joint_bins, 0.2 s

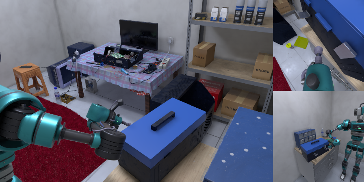R joints 66 50 -91 112 9 -98 -82, 460 -284 113, 56 -59 -58, -55 -79 26, 40. Torso joints 482. Camera -227 -821 813, 71 50 -50, 56 -83 -4

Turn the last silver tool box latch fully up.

128 104 134 88 131 133 144 255 128
